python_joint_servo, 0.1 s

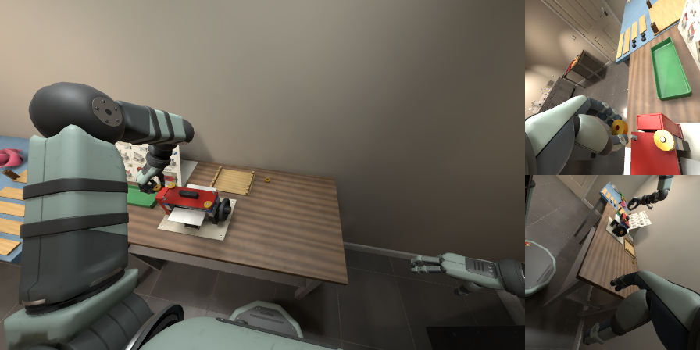R joints 117 105 82 117 84 -30 -136, 298 -393 189, 0 0 -100, 42 91 0, 79, tips 13 -7 104, 20 85 106, 5 85 105, -9 34 55. L joints 132 17 3 89 68 -42 75, 426 439 203, 0 -1 -100, 67 -74 1, 19, tips 12 -23 104, 21 -55 106, 5 -55 105, -9 -36 47. Torso joints 815. Base. Camera 130 12 686, 65 12 -75, 18 -98 0
right.servo_j([2.035, 1.840, 1.423, 2.036, 1.467, -0.530, -2.380])
right.gripper.move(0.079)
right.move_thumb(0.013, -0.007, 0.104)
right.move_index(0.020, 0.085, 0.106)
right.move_middle(0.005, 0.085, 0.105)
right.move_ring(-0.009, 0.034, 0.055)
left.servo_j([2.305, 0.305, 0.056, 1.547, 1.194, -0.740, 1.302])
left.gripper.move(0.019)
left.move_thumb(0.012, -0.023, 0.104)
left.move_index(0.021, -0.055, 0.106)
left.move_middle(0.005, -0.055, 0.105)
left.move_ring(-0.009, -0.036, 0.047)
torso.move(0.815)
base.move(0.000, 0.000, 0.000)

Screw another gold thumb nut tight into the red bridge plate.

right.servo_j([2.035, 1.838, 1.423, 2.034, 1.467, -0.530, -2.380])
right.move_index(0.020, 0.084, 0.105)
left.servo_j([2.267, 0.320, 0.058, 1.551, 1.176, -0.740, 1.360])
left.gripper.move(0.004)
left.move_thumb(0.014, -0.038, 0.100)
left.move_index(0.019, -0.046, 0.103)
left.move_middle(0.005, -0.049, 0.103)
